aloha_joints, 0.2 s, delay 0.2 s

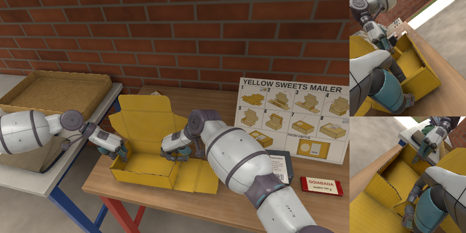R joints 86 43 -70 90 98 -65 -57, 729 -124 75, 6 0 -100, -5 100 0, 0, tips 25 48 133, 27 70 136, 9 56 78. L joints 95 50 -89 96 116 -45 -62, 691 112 63, 4 -17 -98, -4 98 -17, 1, tips 23 -43 152, 25 -71 154, 9 -57 76. Torso joints 470. Base. Camera 239 -357 835, 66 28 -69, 28 -95 -12
[1.661, 0.872, -1.558, 1.669, 2.028, -0.790, -1.079, 0.01, 0.023, -0.043, 0.152, 0.025, -0.071, 0.154, 0.009, -0.057, 0.076, 1.497, 0.756, -1.214, 1.571, 1.712, -1.134, -0.998, 0.00, 0.025, 0.048, 0.133, 0.027, 0.070, 0.136, 0.009, 0.056, 0.078, 0.470, 0.000, 0.000, 0.000]

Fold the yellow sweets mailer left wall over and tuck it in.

[1.764, 0.893, -1.589, 1.755, 1.939, -0.764, -0.841, 0.04, 0.023, -0.041, 0.152, 0.024, -0.074, 0.153, 0.009, -0.057, 0.077, 1.472, 0.877, -1.184, 1.740, 1.629, -0.989, -0.849, 0.11, 0.024, 0.033, 0.134, 0.026, 0.082, 0.135, 0.009, 0.055, 0.086, 0.471, 0.000, 0.000, 0.000]
